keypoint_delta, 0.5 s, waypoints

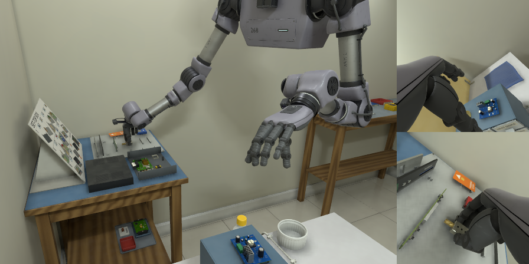R -355 546 1345, 0 100 3, -37 -2 93, 16, tips 14 31 124, 22 63 126, 5 62 125, -11 40 60, -27 38 55. L 162 273 563, -18 93 -33, 80 34 50, 96, tips 15 12 123, 26 -105 124, 5 -106 125, -16 -106 122, -40 -102 103. Base. Camera 566, 0 34 94, 100 -1 0

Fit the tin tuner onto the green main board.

R504457492495500515506500487t503524491i499487495m500487494r500501497l500502496 L500500500t500500500i500500500m500500500 B500500500
